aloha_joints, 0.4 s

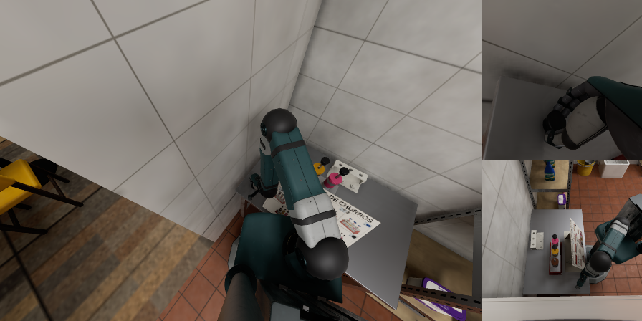R joints -29 66 131 -54 0, 375 195 25, 0 0 -100, 87 49 0, 33, tips 15 21 125, 24 69 126, 6 69 126. Torso joints 755. Base. Camera 5 189 931, 49 12 -86, 24 -97 0
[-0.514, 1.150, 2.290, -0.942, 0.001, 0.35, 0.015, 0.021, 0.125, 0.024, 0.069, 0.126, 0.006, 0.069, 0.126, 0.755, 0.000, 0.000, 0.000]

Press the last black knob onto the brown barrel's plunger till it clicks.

[-0.515, 1.147, 2.292, -0.941, 0.002, 0.17, 0.016, 0.039, 0.120, 0.023, 0.062, 0.123, 0.006, 0.062, 0.123, 0.755, 0.000, 0.000, 0.000]
